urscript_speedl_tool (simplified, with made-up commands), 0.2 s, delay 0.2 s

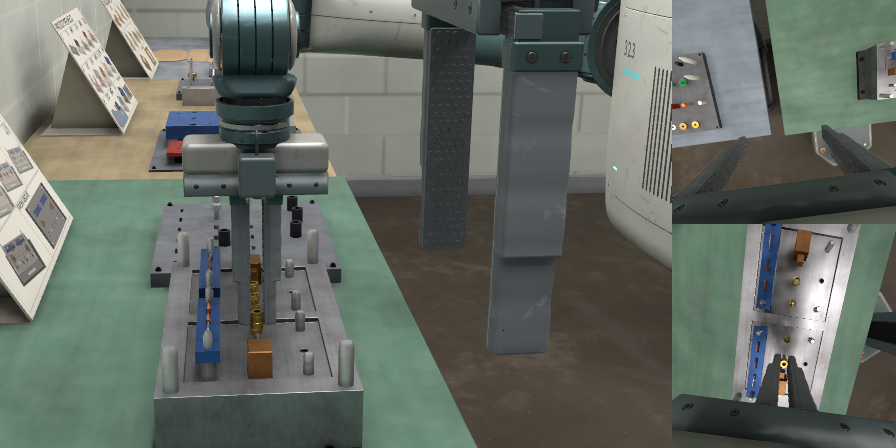R -70 350 862, 0 100 0, 99 0 12, 12. L 70 158 444, 0 100 0, -12 0 99, 128. Base. Camera 435, 0 29 96, 100 -1 0

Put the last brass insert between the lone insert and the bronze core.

right: speedl(in_tool([-0.001, 0.000, 0.008, 0.00, 0.00, 0.00]), a=5)
right: rq_move(255)
left: speedl(in_tool([0.000, 0.000, 0.000, 0.00, 0.00, 0.00]), a=5)
left: rq_move(0)
set_base([0.000, 0.000, 0.00])
